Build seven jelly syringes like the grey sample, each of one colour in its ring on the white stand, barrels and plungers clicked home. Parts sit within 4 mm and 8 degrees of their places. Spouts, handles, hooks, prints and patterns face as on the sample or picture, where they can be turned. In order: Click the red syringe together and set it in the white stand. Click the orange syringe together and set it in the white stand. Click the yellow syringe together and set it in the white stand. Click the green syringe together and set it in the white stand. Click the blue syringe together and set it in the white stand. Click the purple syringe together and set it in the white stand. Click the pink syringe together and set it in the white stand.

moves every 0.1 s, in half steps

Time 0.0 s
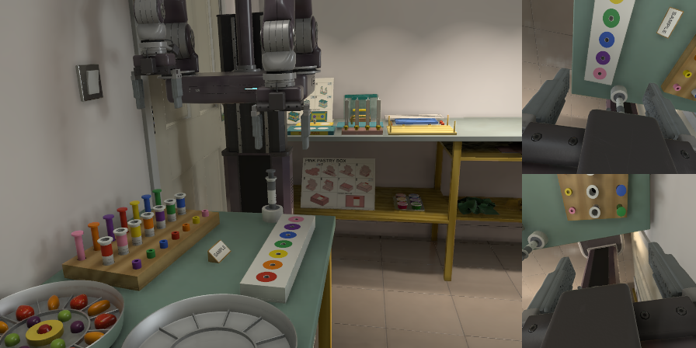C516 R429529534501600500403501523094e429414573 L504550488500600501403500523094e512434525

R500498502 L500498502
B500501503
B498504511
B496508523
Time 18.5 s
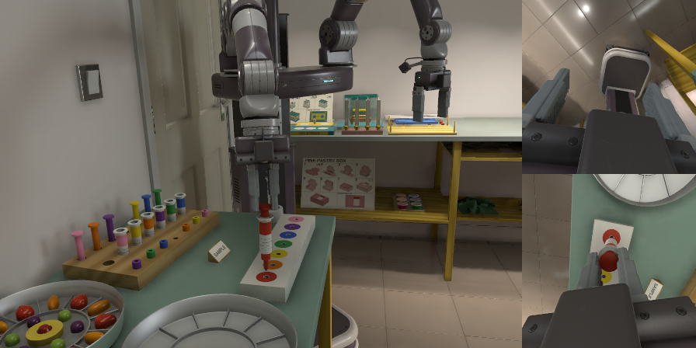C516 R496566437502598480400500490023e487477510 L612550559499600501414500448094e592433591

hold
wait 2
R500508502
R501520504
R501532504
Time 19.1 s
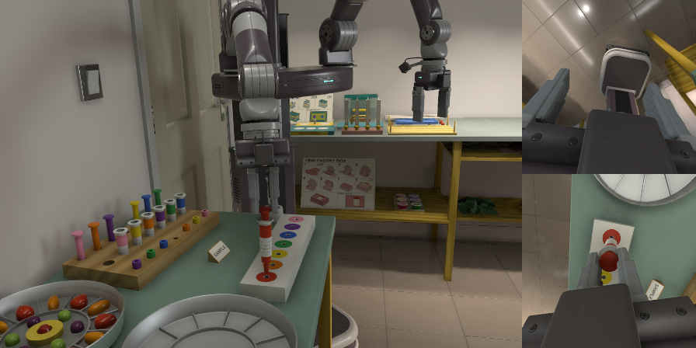C516 R496569437502598480400500490023e487479510 L612550559499600501414500448094e592433591

R500536502
R499534504
R499522504
hold
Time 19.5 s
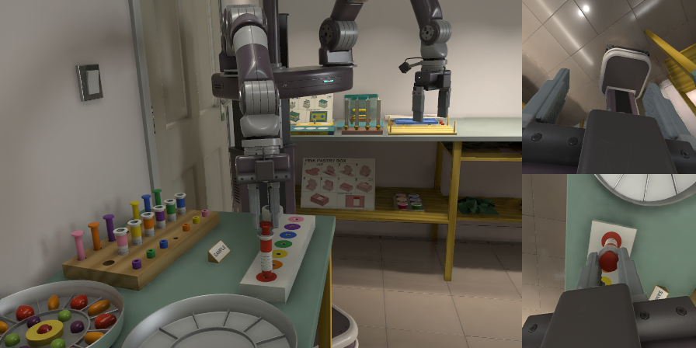C516 R496576437502598480400500490023e487485509 L612550559499600501414500448094e592433591

R501500504
hold
hold
R500496502500498500512
hold
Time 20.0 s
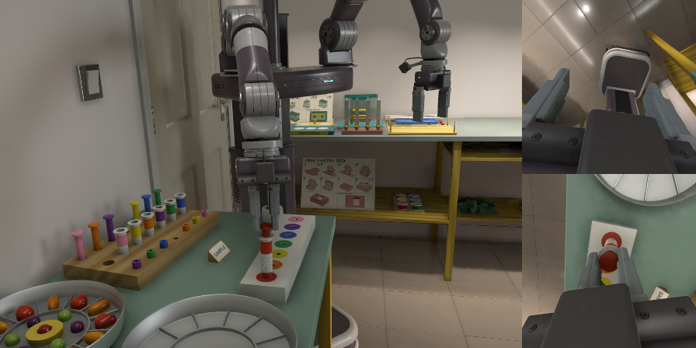C516 R496576437502598480401500490023e487485509 L612550559499600501414500448094e592433591

hold
hold
R501490504
R501474504
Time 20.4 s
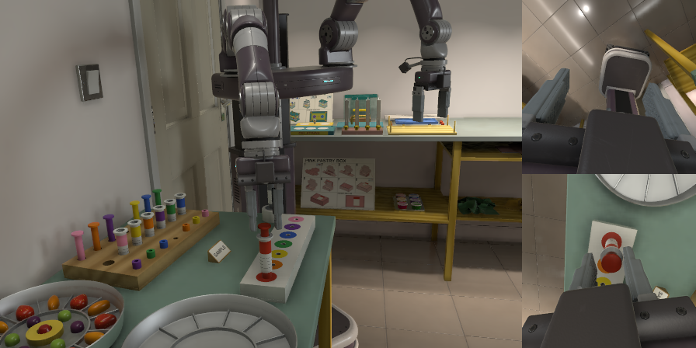C516 R496575437502598480401500489035e487485509 L612550559499600501414500448094e592433591

R484468510500504500500
R456474522502510500500
R426486535504514499500
R407498543506518499500
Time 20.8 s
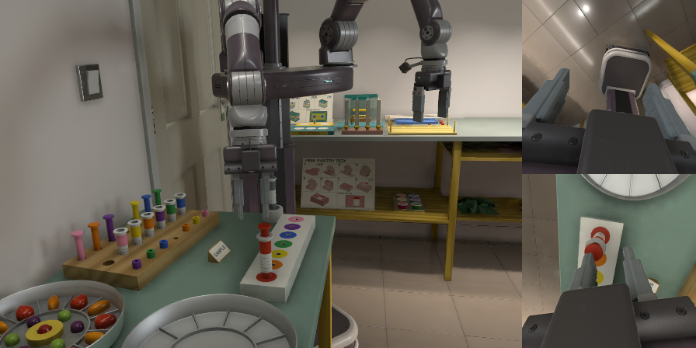C516 R490571439501598480400500494035e483476510 L612550559499600501414500448094e592433591

R394506550506520499500
R392508550506522501500
R394508548504522501500
R396510547504522501500
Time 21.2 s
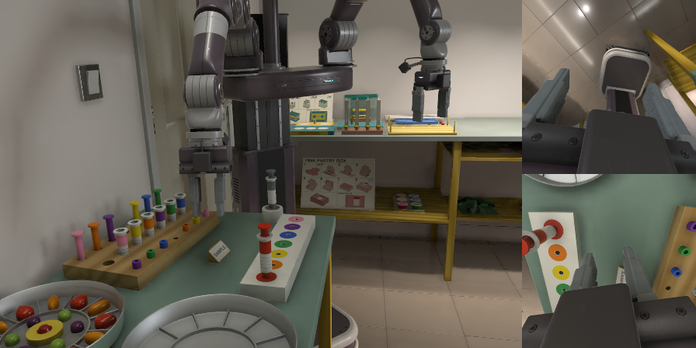C516 R466573449499599484401501510035e471471512 L612550559499600501414500448094e592434591

R394512548504524501500
R396510547504524499500
R396510547504524499500
R394512550504524499500
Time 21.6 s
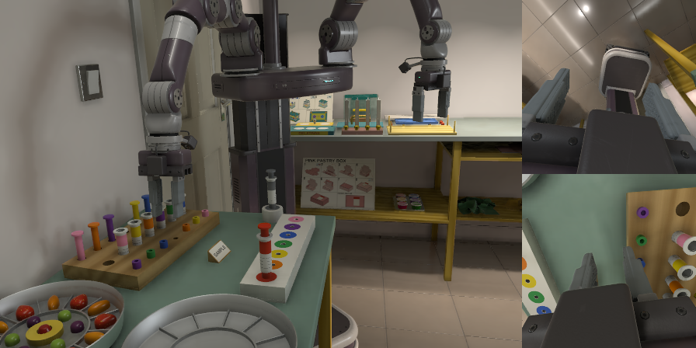C516 R443575458497599487404501527035e458471515 L612550559499600501414500448094e592434591

R394514550504524501500
R396514547502526502500
R397514545502524502500
R397514545502524500500
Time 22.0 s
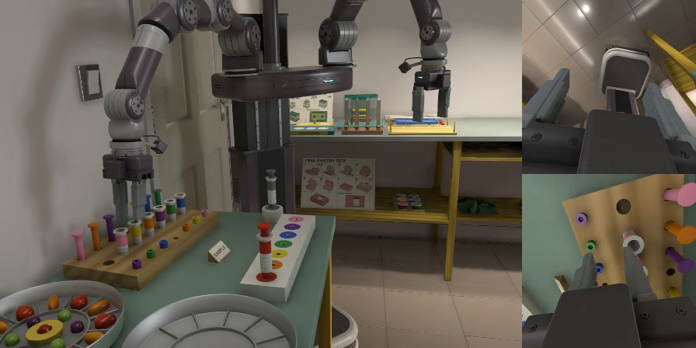C516 R424578466496599489409501542035e445474520 L612550559499600501414500448094e592434591

R401514544502524500500
R410514540500520502500
R430512534500516502500
R452510523500512502500
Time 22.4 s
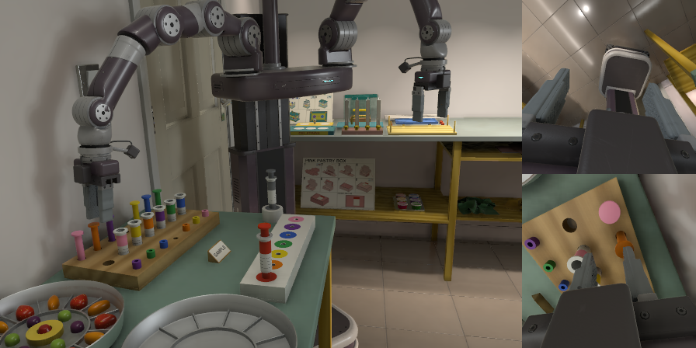C516 R402582475495600491417501556035e435480525 L612550559499600501414500448094e592434591

R474504512
R489500506
hold
R502498502500500500500
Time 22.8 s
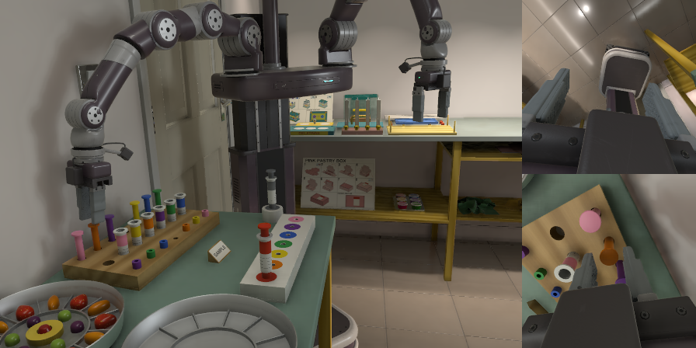C516 R399583476494599492419500559035e433482526 L612550559499600501414500448094e592434591

hold
hold
R501510504
R503522503
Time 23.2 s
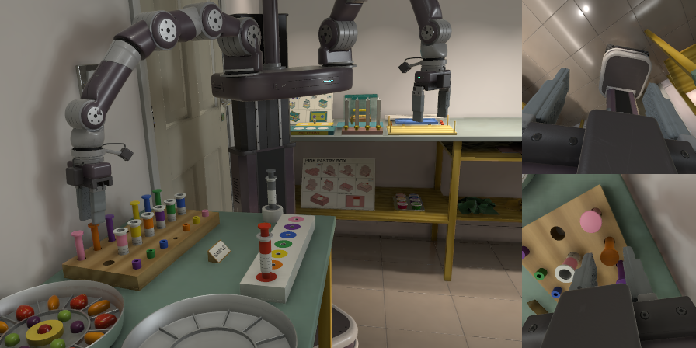C516 R399583476494600492419500559035e433483525 L612550559499600501414500448094e592434591

R503520503
R500510502
hold
hold
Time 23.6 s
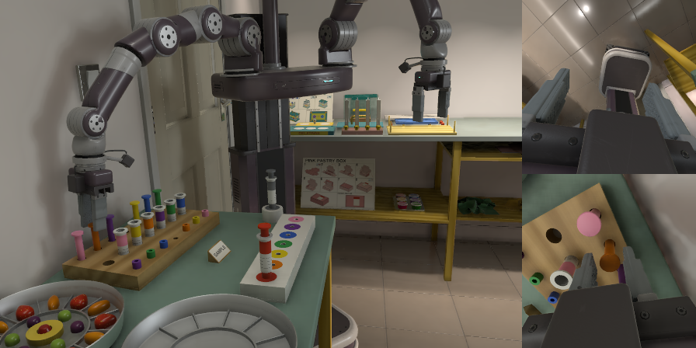C516 R399587476494600492419500559035e433486525 L612550559499600501414500448094e592434591

R501496504500500500481
hold
hold
hold
